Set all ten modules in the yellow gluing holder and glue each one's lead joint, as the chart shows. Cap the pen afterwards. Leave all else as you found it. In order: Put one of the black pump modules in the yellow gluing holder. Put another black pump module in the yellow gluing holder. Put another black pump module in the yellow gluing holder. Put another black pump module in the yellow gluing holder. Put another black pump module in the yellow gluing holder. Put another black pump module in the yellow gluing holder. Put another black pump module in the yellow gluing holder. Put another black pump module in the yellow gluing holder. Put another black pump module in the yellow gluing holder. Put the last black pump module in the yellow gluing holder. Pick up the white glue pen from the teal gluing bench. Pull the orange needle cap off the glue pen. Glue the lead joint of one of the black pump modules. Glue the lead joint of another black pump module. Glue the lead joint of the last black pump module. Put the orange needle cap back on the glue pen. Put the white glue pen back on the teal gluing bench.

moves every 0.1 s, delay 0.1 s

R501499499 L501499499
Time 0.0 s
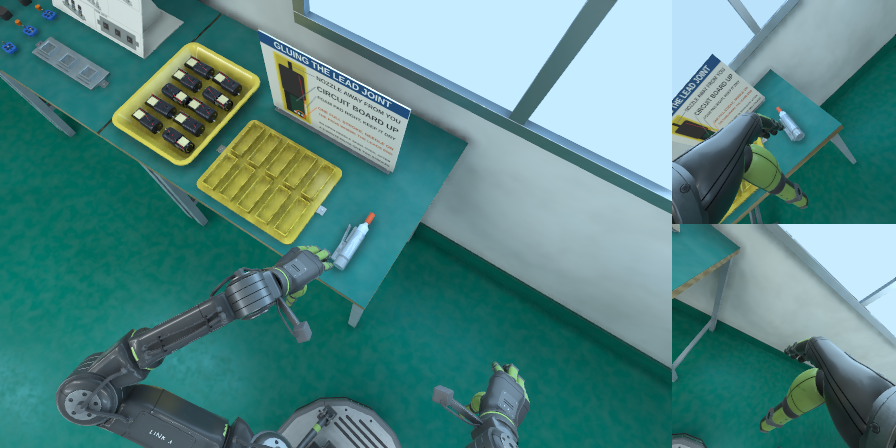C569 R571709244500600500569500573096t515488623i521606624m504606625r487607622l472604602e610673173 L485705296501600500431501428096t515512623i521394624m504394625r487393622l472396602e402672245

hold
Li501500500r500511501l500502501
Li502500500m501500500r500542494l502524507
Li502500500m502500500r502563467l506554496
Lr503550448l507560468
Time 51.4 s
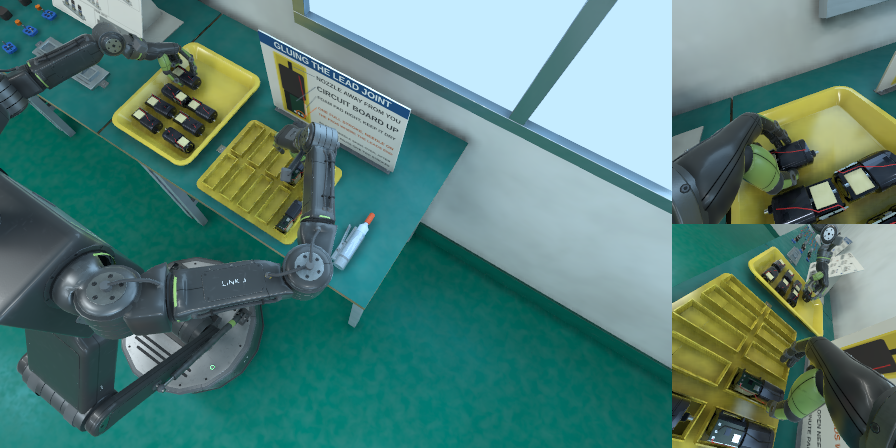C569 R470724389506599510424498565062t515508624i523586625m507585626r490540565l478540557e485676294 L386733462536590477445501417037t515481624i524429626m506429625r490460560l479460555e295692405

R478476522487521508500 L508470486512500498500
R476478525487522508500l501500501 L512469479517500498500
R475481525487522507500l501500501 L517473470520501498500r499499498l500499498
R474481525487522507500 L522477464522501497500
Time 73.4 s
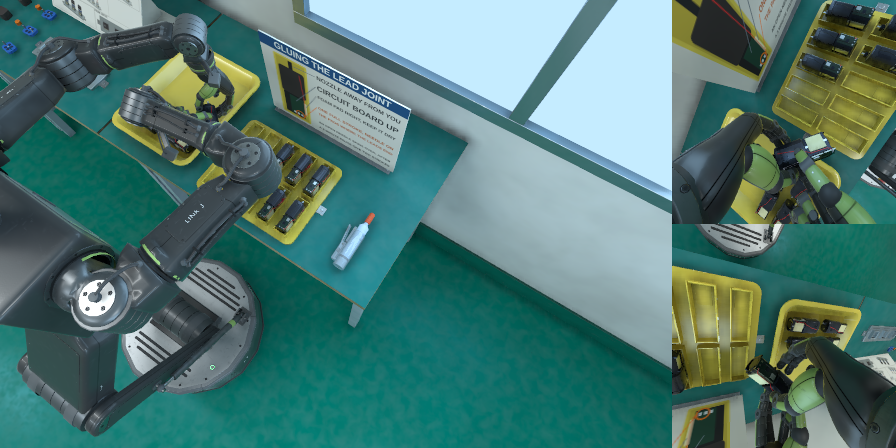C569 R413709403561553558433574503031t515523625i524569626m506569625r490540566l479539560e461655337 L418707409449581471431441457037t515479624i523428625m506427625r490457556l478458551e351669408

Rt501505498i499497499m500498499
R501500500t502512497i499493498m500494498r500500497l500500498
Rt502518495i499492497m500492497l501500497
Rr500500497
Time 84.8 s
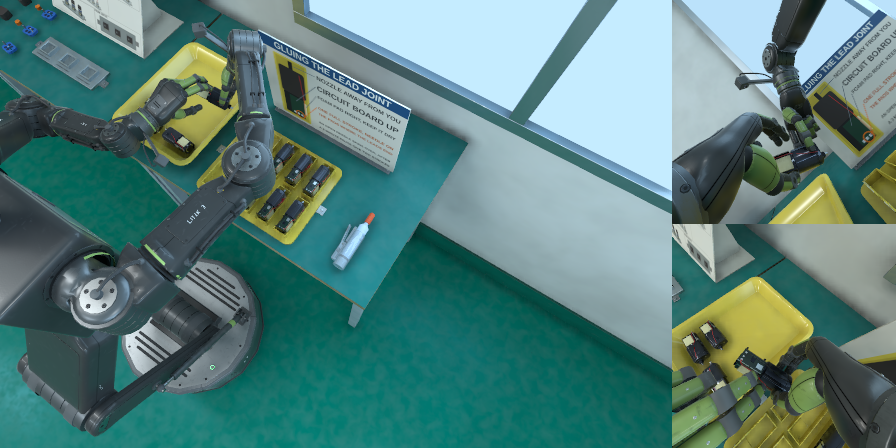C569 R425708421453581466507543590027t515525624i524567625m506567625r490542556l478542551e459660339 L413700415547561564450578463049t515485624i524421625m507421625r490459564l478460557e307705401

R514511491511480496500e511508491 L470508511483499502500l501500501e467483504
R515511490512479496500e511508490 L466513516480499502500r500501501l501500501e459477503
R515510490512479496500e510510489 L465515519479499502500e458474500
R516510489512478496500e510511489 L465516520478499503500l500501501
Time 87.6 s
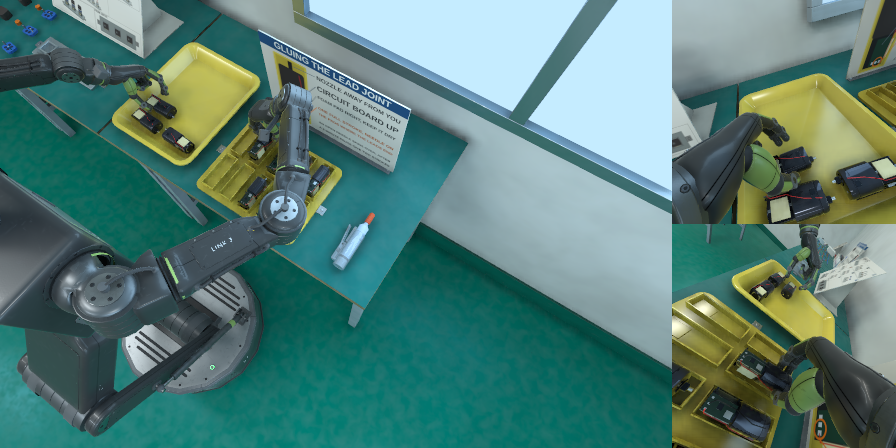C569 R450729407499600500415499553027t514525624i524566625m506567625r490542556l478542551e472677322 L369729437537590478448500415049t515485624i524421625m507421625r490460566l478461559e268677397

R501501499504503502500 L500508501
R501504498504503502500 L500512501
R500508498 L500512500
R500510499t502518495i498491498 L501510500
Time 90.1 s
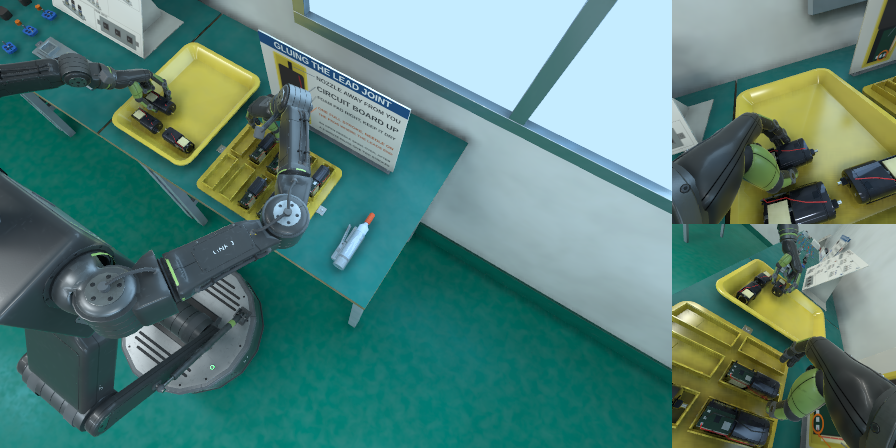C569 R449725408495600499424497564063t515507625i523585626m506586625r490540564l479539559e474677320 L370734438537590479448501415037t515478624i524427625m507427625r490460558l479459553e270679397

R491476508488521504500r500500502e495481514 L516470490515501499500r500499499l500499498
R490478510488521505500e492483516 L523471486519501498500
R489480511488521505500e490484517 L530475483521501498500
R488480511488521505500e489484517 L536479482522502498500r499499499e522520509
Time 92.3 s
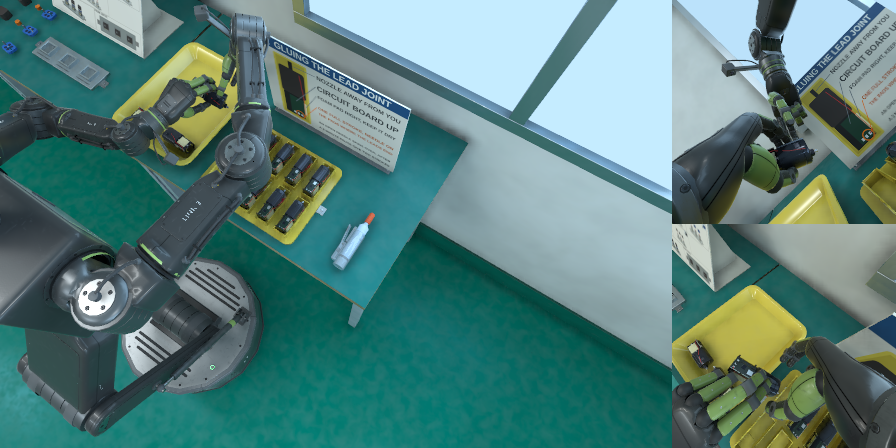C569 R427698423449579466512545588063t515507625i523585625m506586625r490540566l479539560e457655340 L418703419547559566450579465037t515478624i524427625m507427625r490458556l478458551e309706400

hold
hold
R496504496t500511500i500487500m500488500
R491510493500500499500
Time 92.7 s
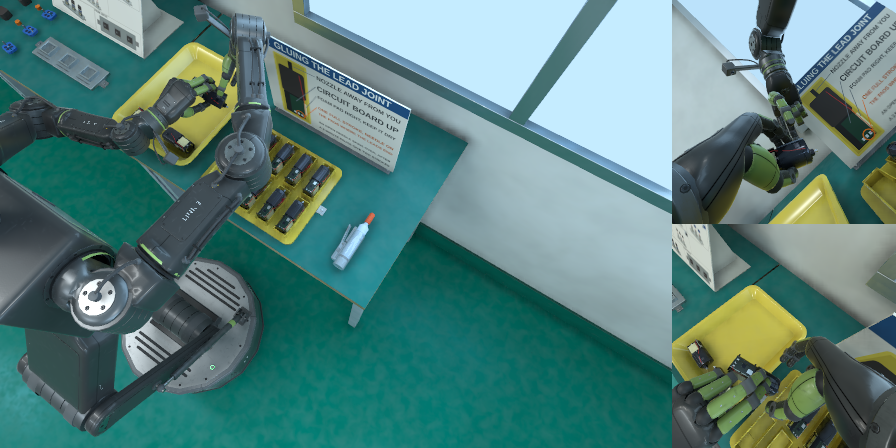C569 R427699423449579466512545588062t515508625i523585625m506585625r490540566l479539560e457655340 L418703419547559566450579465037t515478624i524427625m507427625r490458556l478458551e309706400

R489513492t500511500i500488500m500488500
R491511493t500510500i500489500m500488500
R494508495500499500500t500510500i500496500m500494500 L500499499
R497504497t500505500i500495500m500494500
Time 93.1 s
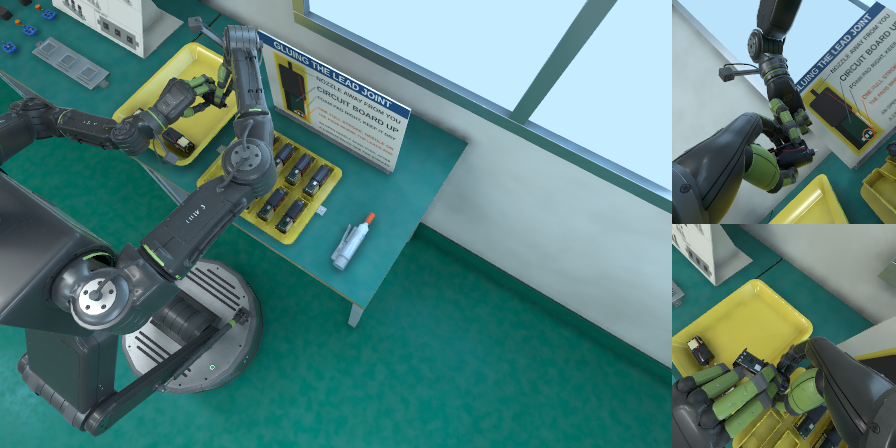C569 R423704420450579466512545588031t515522625i524568625m506568626r490540566l479539560e459658339 L418703419547559566450579465037t515478624i524427625m507427625r490458556l478458551e309706400

Rt500501499i500498500m500498499 L500499499
Rt501507498i500495499m500494498r500500498l500501499 L500498499501500499500
Rt501515496i499492498m500492497r500500497l501500497
Rt501517496i499492498m500492497r500500497l501501497 Lt503479495m499509498r500499500
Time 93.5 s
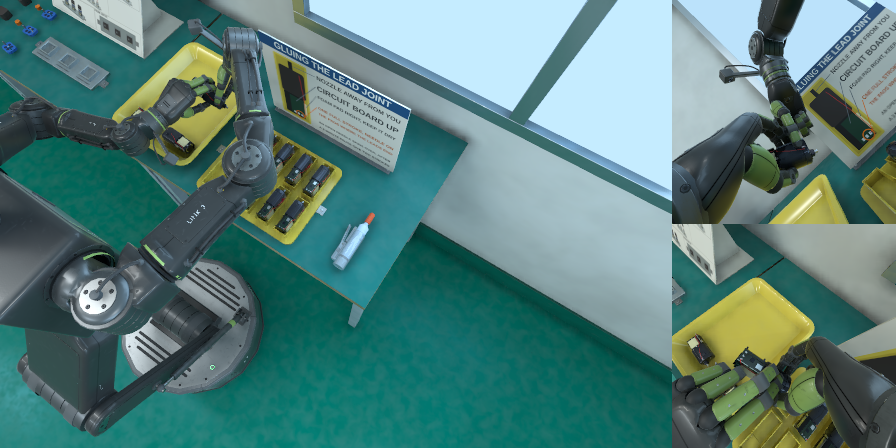C569 R423705420450579466511545588028t515524624i524567625m506567625r490540565l478539559e460659339 L417703419547558566450579466037t515479624i524427625m507427625r490458556l478458551e309706400

Rt501518496i499491498m499491497r500500497
Rr500500497l501500498
R499499498r500500497l500500498
Rr500500497l500500498
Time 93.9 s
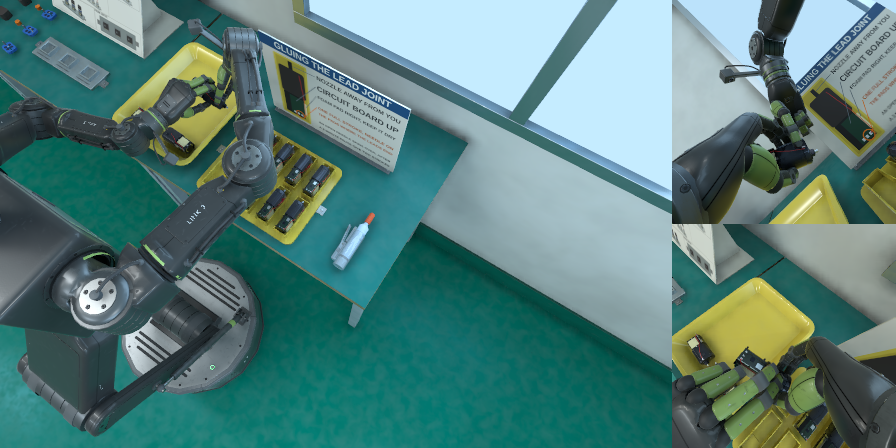C569 R423705420450579466511545588027t515525624i524567625m506566625r490540561l479540556e460659339 L417703419547558566450579466037t515479624i524427625m506427625r490457556l478458551e309706400

Lt502484497i499507499m499507498
Rr500501497l500501498 Lt501495499i500502499m500502499
L500498498t500501500i500499500m500499500
Lt500503500i500497500m500497500
Rr499501499l500501498 Lt500504500i500495500m500495500
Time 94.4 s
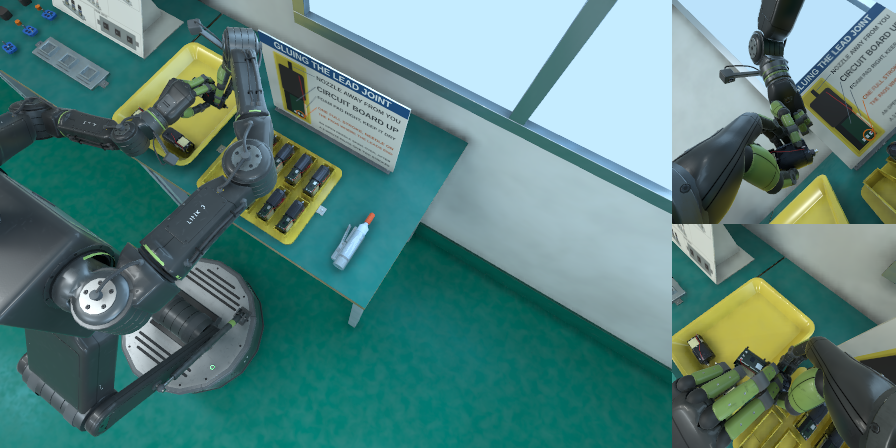C569 R423705420450579466511545588027t515525624i524567626m506566625r490541558l479541553e460658339 L417703419547558566450579466039t515481624i524427625m506427625r490457556l478458551e309706400

R500500499 L499498498i500496500
R501501500 L498497496i500498500
R503502502r500502499 L495493492
R504503503501499500500 L490489488499500501500
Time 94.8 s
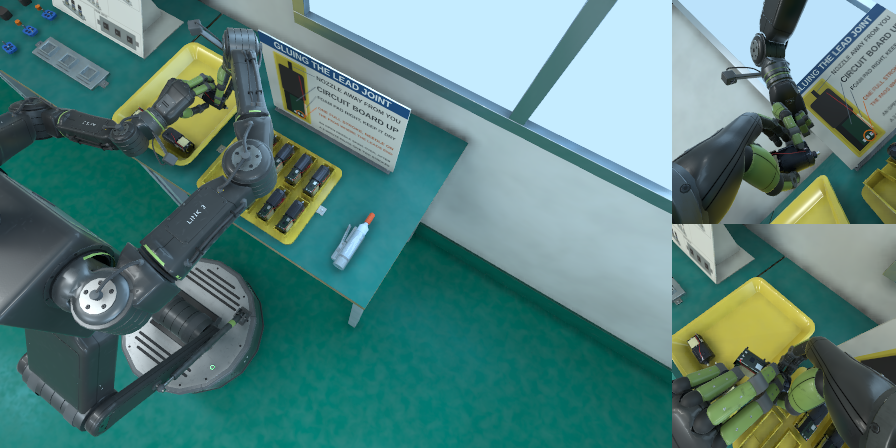C569 R423705420450579466511545588027t515524624i524566626m506566625r490542557l478542551e459659339 L417702418547558566450580466048t515485624i524423625m506422625r490457556l478458551e309706400

R503504496505492498500 L481488491495500501500r500501504l500501503
R503505487509484497500 L472490497490499502500
R503505482511480496500 L464500503484499504500i500499500r500502507l501502506e466480505
R503506481511479496500 L460510506479499505500r500500504l500501503e457475504
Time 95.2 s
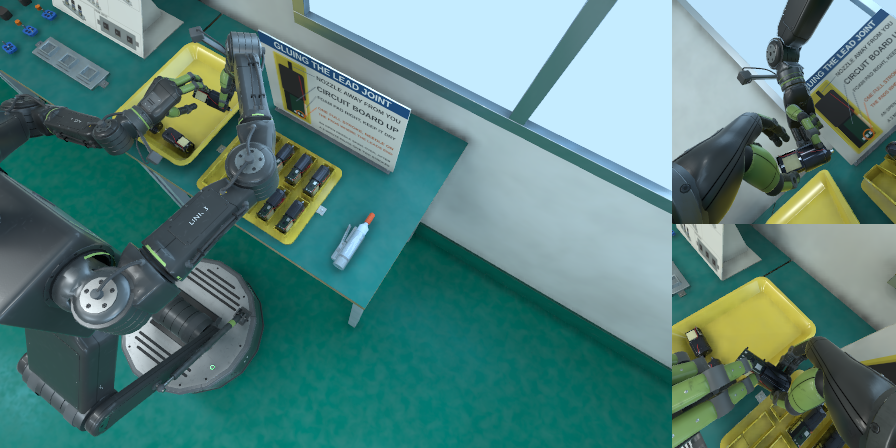C569 R424708419456583465502539592027t515524624i524566626m506566625r490543556l478542551e461661337 L409699415546564562449576460048t515485624i524422625m506422625r490458559l478459553e303704401

R503506481511479497500 L462518505477499504500r500499503
R503507480511479497500e515507484 L469523500477499504500r500500502l500500502
R504508479512479496500 L474524498477499505500
R504508477512479496500 L478524496477499505500
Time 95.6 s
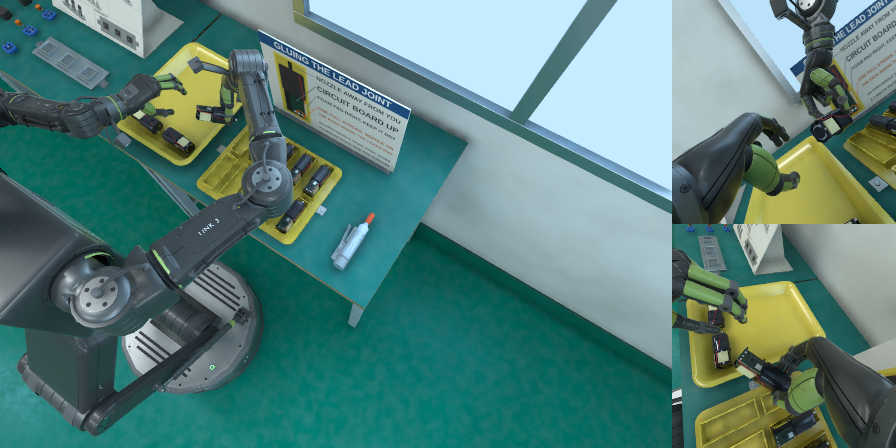C569 R426711411471591469474524593027t515524624i524566626m506566625r490543556l478542551e468664330 L393707416541583538445556438048t515485624i524422625m506422625r490458564l478460556e286694400

R504508475511479497500 L481525496477499505500r500501501l501500501
R505508474511479497500 L483524497477499505500
R505509473511479496500 L485523498477499505500r500501501l500500501
R505511470511479496500 L487522499478499505500l500501501
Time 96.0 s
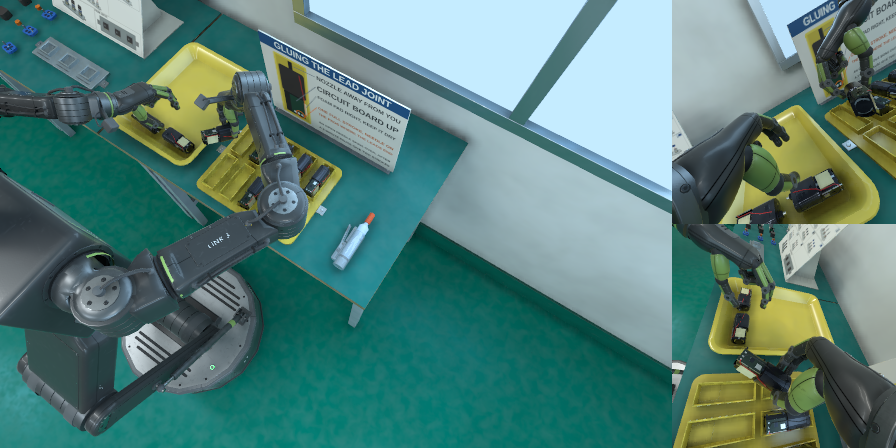C569 R429715402485597479447510584027t515524624i524566626m506566625r490543556l478542551e475668321 L385718414534594508443528423048t515485624i524422625m506422625r490460565l479460558e277688399

R506512467511479497500 L491518499482499504500
R507512464510479497500e514507469 L494514499487500503500
R506512465509481497500 L497512498493500502500
R504513470508485498500 L498510498
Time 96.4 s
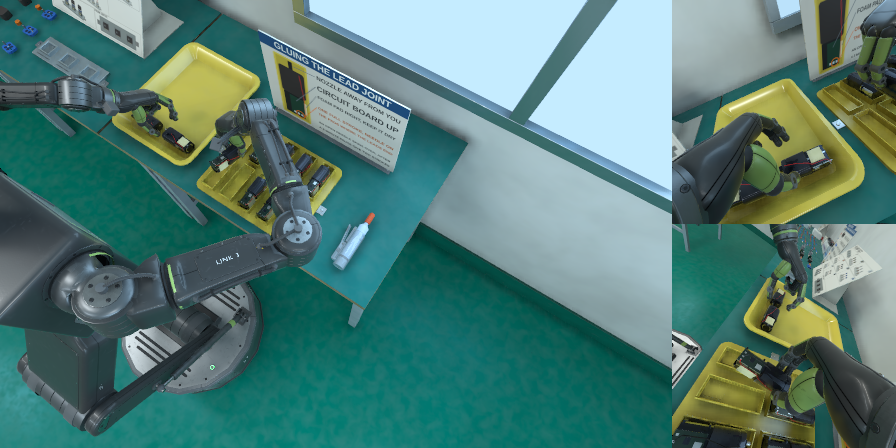C569 R432721389496600492424502565027t515524624i524566626m506566625r490543556l478542551e481673308 L380727413529594483443502418048t515485624i524422625m506422625r490460566l478461559e275686398

R502515482504491499500
R500516492501496499500
R499510498 L500500500
R499503499500500500500
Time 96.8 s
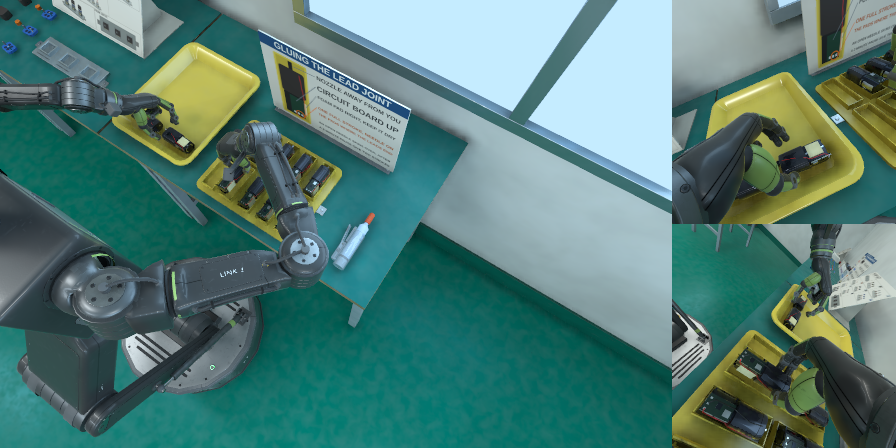C569 R433727381499600500415499552027t515524624i524566626m506566625r490543556l478542551e483676300 L380730412528594481443500418048t515485624i524422625m506422625r490460566l478461559e275686398

R500499499
hold
hold
Ri498490497m500492498
R500499500501501501500 L499502499
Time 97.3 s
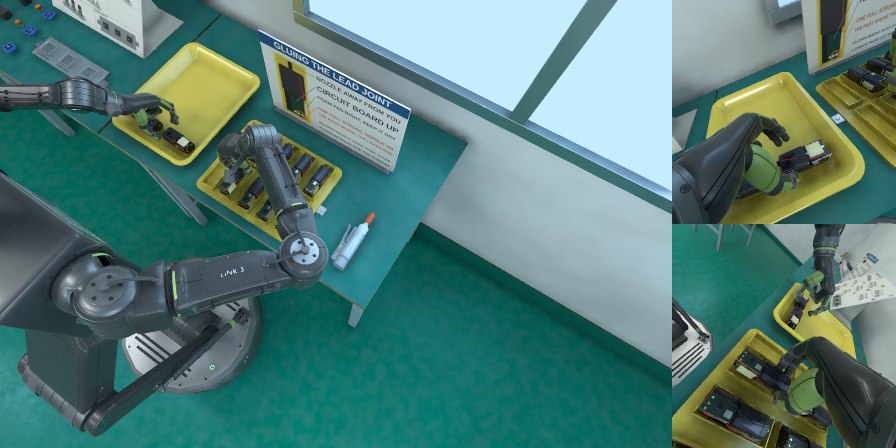C569 R433728381499600500415499552027t515524624i524566626m506566625r490543556l478542551e483677300 L380730413528594481443500418048t515485624i524422625m506422625r490460566l478461559e275686398

R500501501502501502500 L499507500
R500505500502501502500 L499511500
R500509499 L500511499
R500510499 L500510499
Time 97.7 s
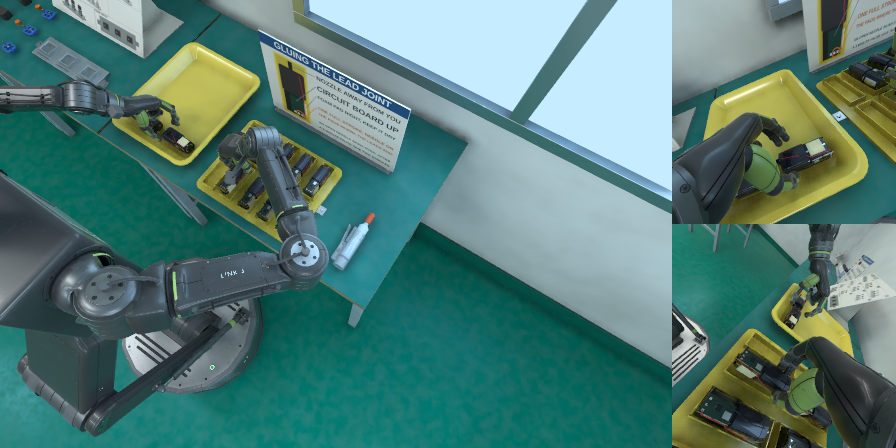C569 R433730381497600502415496553027t515524624i523566625m506566626r490543556l478542551e483678299 L379733413528594481443500418048t515485624i524422625m506422625r490460566l478461559e275687397

R499509499 L500509500
R499507499 L500507500
R500505499 L500505499
L500503499
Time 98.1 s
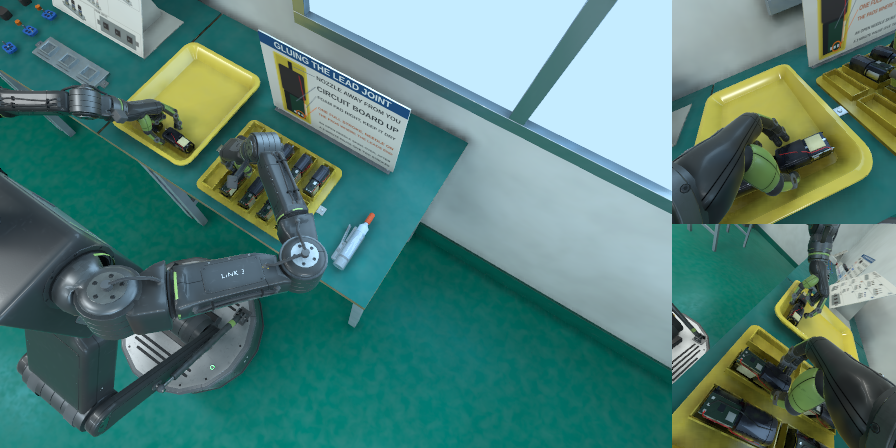C569 R433734381497600502416496553027t515524624i523566625m506566626r490543556l478542551e483680299 L380737413528594481443500418048t515485624i524422625m506422625r490460566l478461559e275689397

R500500499
hold
hold
Rt501509498i500495499m500496499 Lt500490500i500510500m500510500
R500498499t501500500i500499500m500499500 Lt500494500i500502500m500502500
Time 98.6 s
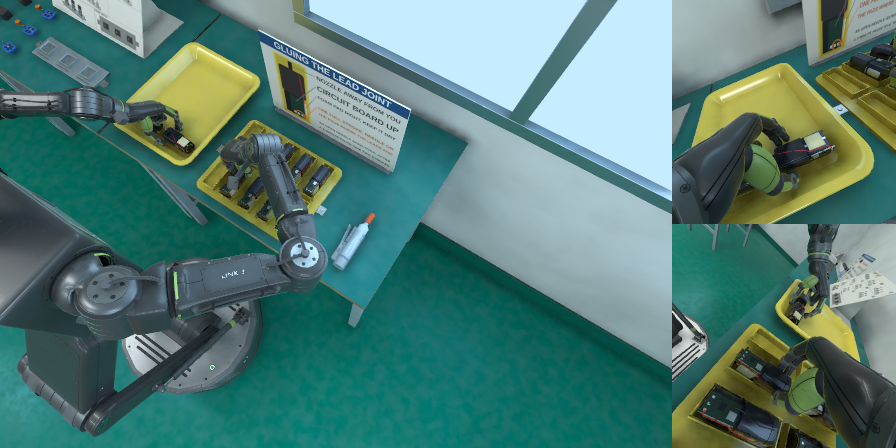C569 R433735381497600502416496553027t515524624i523566625m506566626r490543556l478542551e483680299 L380738413528594481443500418048t515485624i524422625m506422625r490460566l478461559e275690396

Rt500498500i500502500m500502500 Lt500497500i500503500m500503500
Rt500496500i500504500m500504500 Lt500496499i500502500m500502499
Rt500491500i500511500m500513500r500499502l500499501 Lt501488498i499507499m500508498r500499498l501499498
R500497499t500485500i500517500m500518500r500497503l501497503 Lt502480495i499510498m500511497r500500497
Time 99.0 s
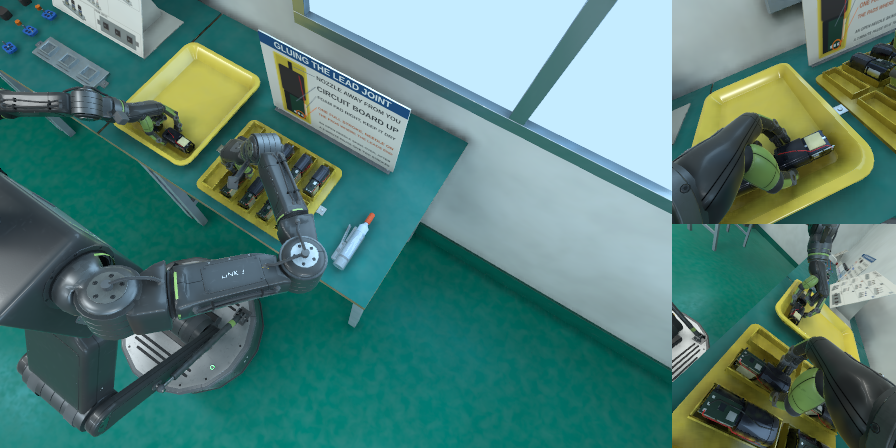C569 R433734381497600502416496553032t515521625i523569626m506568626r490543556l478542551e483680299 L380738413528594481443500418040t515481624i524426625m506426625r490460566l478461559e275690396

R499488499t500489500r500499505l501498505 Lt502479495i499510498r500500497l501500497
R497478500501499498500m500507499r500499503 L500498499t502479495i499510498m500511497r500500497l500500498
R495475501502496494500r500500502l500500502 L500494499i499511498r500500497l500500498e500494503
R492478500504492489500r500501503l500500502 L501488499r500500497l500500498e501493504
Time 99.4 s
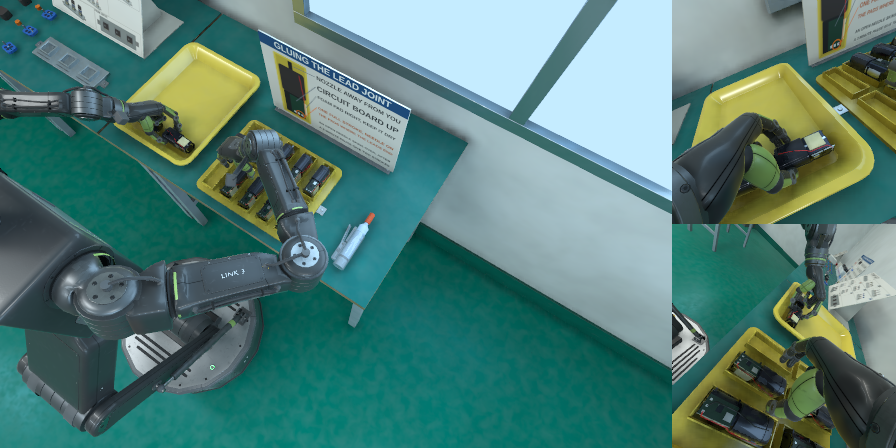C569 R433730381498600503415497553062t515508625i523585626m506586626r490541561l479539555e483678299 L380738413528594481443500418037t515479624i524427625m507428625r490460562l479461556e275690396

R488479501506488484500r500501504 L503480499499501501500t501479495i499510498r500500497l501499498
R484478503507485481500 L507473499499502503500
R480480505507485480500r500500502l500500502e492477528 L513471500498505508500m499510497r500499497l500499498
R477483506507485480500r500499501 L520474501497509512500
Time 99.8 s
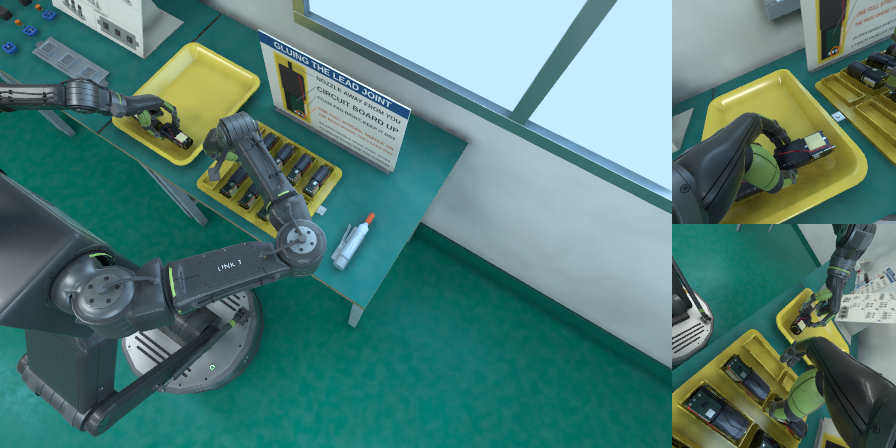C569 R428721383519598512409513539063t515508625i523585626m506586625r490542564l478539557e482671306 L381731413526594480442498419037t515479624i524428625m507428625r490460559l479460554e277687399

R476484507508485480500 L530478501496512516500
R476485508508485480500r500499501l501500501 L538482501496513518500t502479495r500499499l500499499
R477486509507485480500 L542484499496514519500
R478486510507484479500 L542484497496514519500
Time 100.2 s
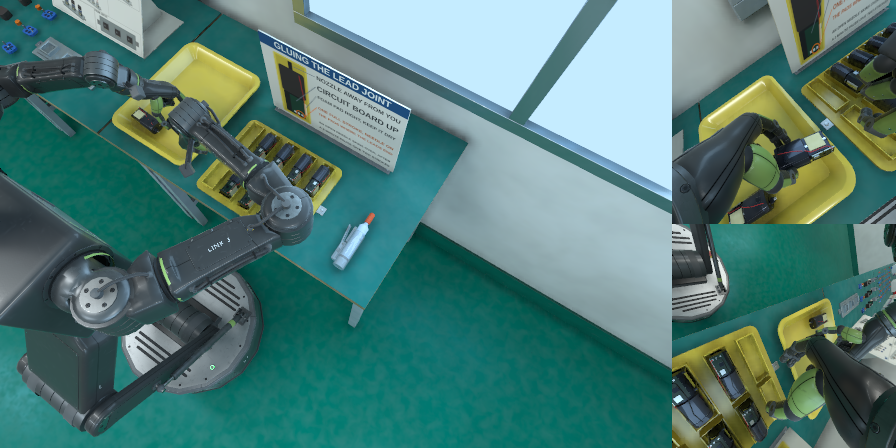C569 R419714387542586529410537521063t515508625i523585626m506586625r490541566l478539559e477662319 L392722414501596472432480429037t515479624i524428625m506428625r490459557l478459552e299686409

R479485511508484480500 L541482495496513519500r499499499l500500499
R480485512508485480500 L539480494496513518500
R483486513507486481500 L535480493497512516500
R487489514506488484500 L529481492498510514500
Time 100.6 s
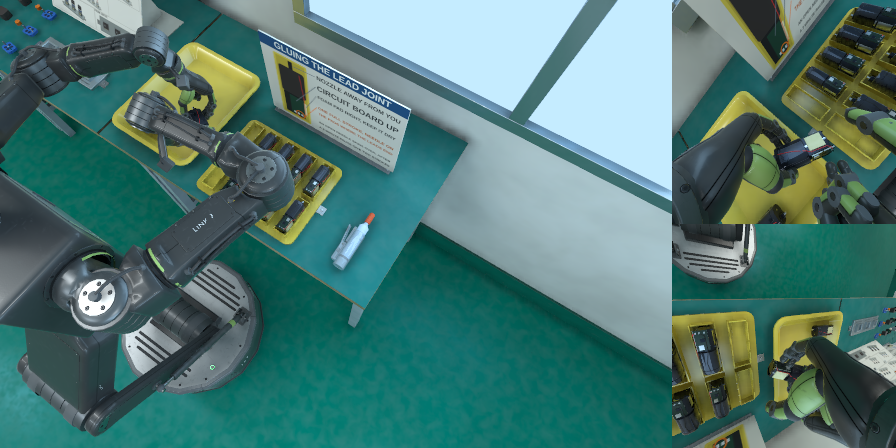C569 R411708393557566550422562507063t515508625i523585626m506586625r490541566l479539559e466654332 L408714412468589468428456446037t515479624i524428625m506428625r490458556l478458551e331678413

R495495513504492489500 L521485493498508511500e541476490
R501501511502495494500 L513489495499505507500e527479493
R503502506 L506493498500502503500e513490496
hold
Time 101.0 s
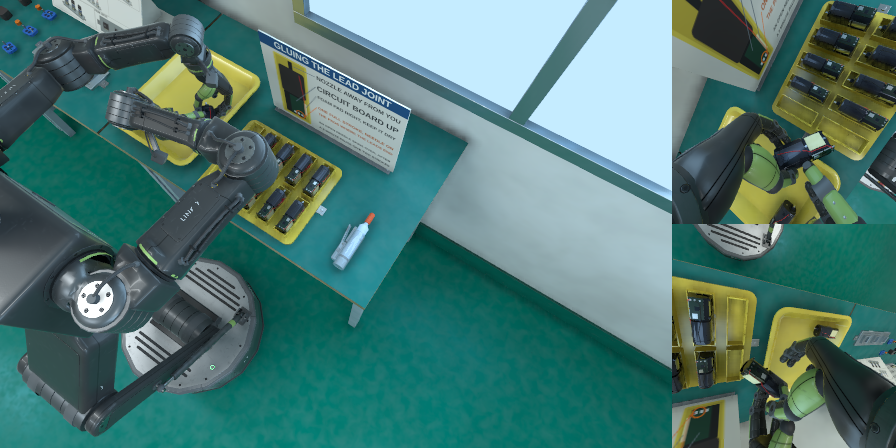C569 R408705399560552561433575502063t515508625i523585626m506586625r490541566l479539559e460650338 L417708409450581470431442457037t515479624i524428625m506428625r490458556l478458551e350668409

hold
hold
hold
R504503502501500500500t500505500i501495500m500494500
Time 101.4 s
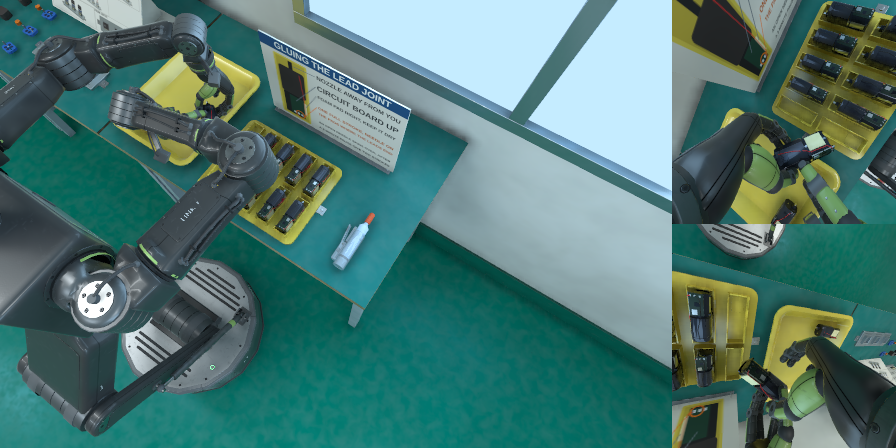C569 R409705400560552561433575501063t515508625i523585626m506586625r490541566l479539559e460651338 L417707409449581471431441457037t515479624i524428625m506428625r490458556l478458551e350668409

R510508505t500511500i501489500m500488500
R513510506t500511500i500489500m500488500
R512509506t500510500i500488500m500488500 L500499499
R508506504t500510500i500489500m500489500
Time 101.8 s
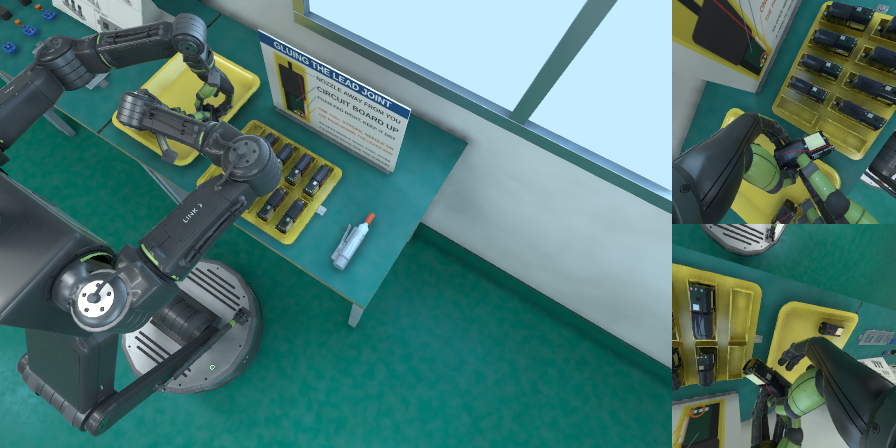C569 R412708402560552561433575502044t515517625i524576626m506575625r490541566l479539559e462653336 L417707409449581471431442457037t515479624i524428625m506428625r490458556l478458551e350668409

R503502501t500510500i500494500m500495500
Rt500504500i500496500m500499500
R500499499t500503499i499497499m500497499
Rt501509497i499493498m500493498r500500498l500500498
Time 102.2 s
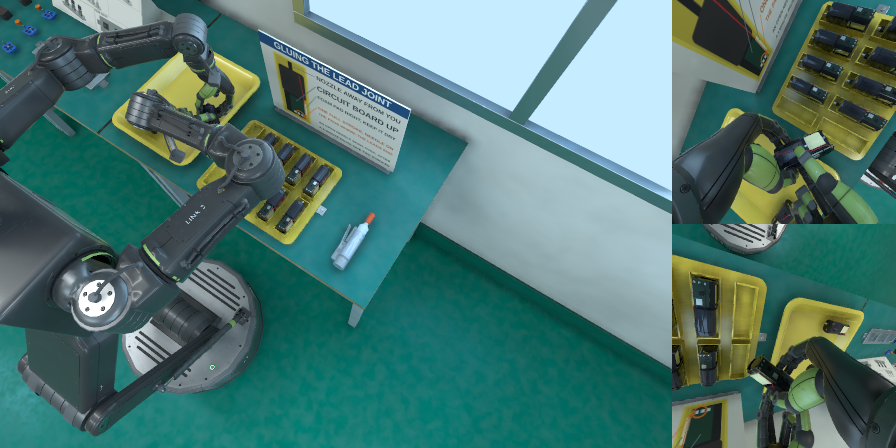C569 R414710403560552562433575502029t515524625i524568626m506568626r490541566l479539559e463654336 L418707409449581471431442457037t515479624i524427625m506428625r490458556l478458551e350668409

Rt501516495i499491497m500491497r500500497
Rt502517496r500500497l501500497
Rt501518496i499490498m499491497r500500497
R500499499r500500497l501501497
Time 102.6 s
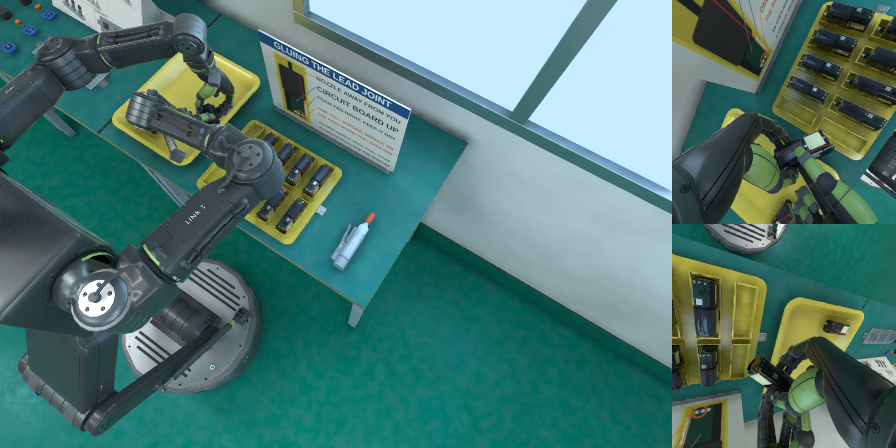C569 R414710403560552562433575502027t515524624i524566625m507567625r490540563l479539557e463654336 L418707409449581471431442457037t515479624i524427625m506428625r490458556l478458551e350668409

Rr500500497
Rt502517495r500500497l500500498 Lt501484497i499508499m500508498r500499500
Rr500500497l500500498 Lt500495499i500503499m500503499r500499500
L500498499t500501500i500499500m500499500r500501500e502495500
Lt500503500i500497500m500497500r500501500e502495500
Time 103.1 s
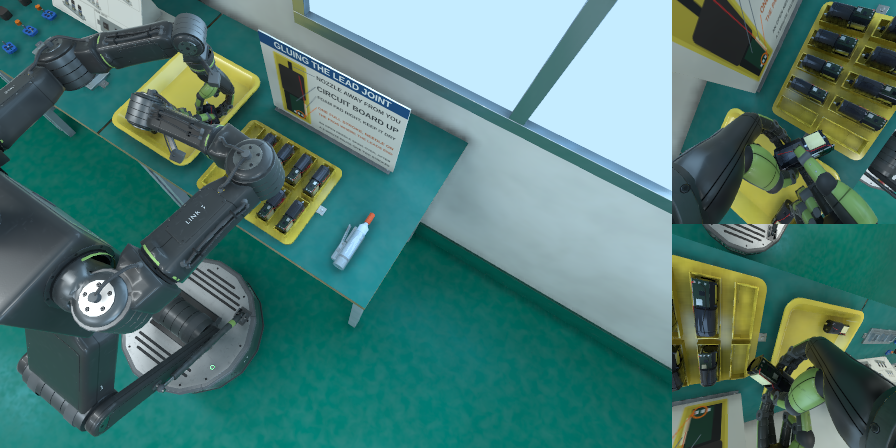C569 R414710403559552562433574502027t515525624i524566626m506567625r490540559l479540553e463654336 L418707409449581471431442457037t515479624i524427625m506427625r490457556l478458551e350668409

Rr499501498l500501499 Lt500504500i500495500m500495500
R499500499 L500498500
R498501498 L502496501t500503500i500498500r500501502l500501501e504493499
R496504497r500501499l500501499 L505490502r500501506l501502505e507488498
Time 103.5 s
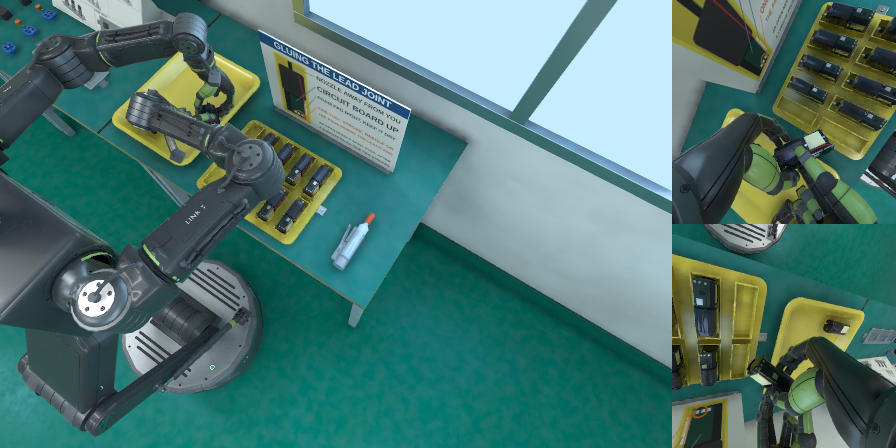C569 R414710403560552561433575502027t515524624i524566626m506566625r490541557l479541552e463654336 L418707410449581471431441457046t515483624i524422625m506423625r490458556l478458551e351666409

R495506497500500501500 L506485504l500501504
R499507498499504506500 L496486507501498497500l501502504
R505505500498509512500 L482487511501495493500r500500502l501501504
R509506502497512516500 L464494514501493489500r500500502l501501504
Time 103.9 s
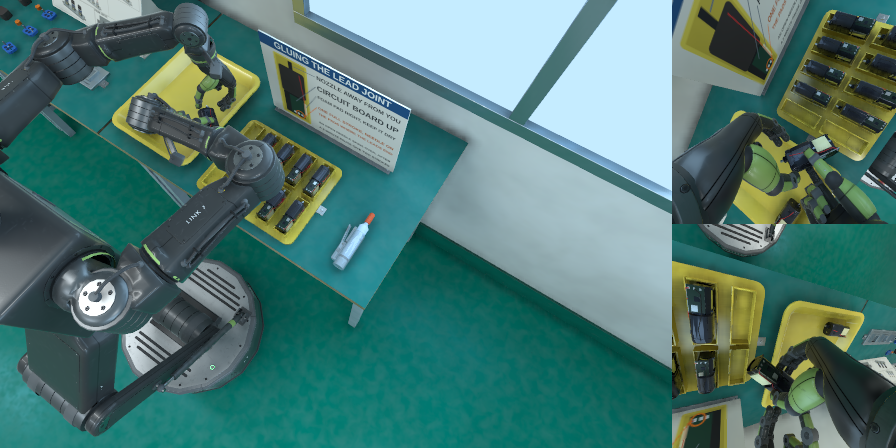C569 R413713402559554560431572503027t515524624i524566626m506566625r490542556l478542551e463656336 L419702412451582471431443456048t515485624i524422625m506422625r490459562l478460555e351662409

R510507503497514518500 L451499515501491487500r500500502
R510507504497515519500 L446504514502490485500r500500502
R512508503497515519500e511514487 L446508513502490484500r500500502
R515508503496514519500e511513486 L448514510501489484500
